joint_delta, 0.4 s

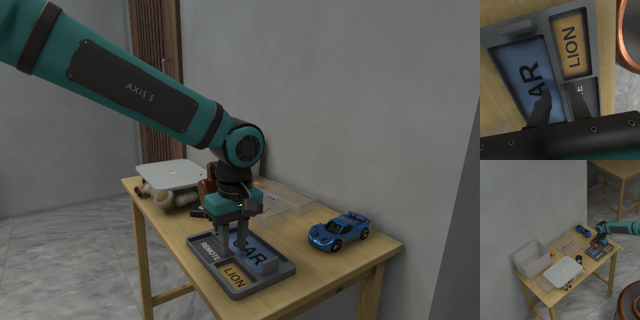R joints 60 -3 123 4 60 -93, 331 -438 29, 5 2 -100, -52 85 0, 30. Base. Camera -204 -440 370, 96 -2 -28, -2 -100 1

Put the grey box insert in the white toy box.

R500504507501488499500
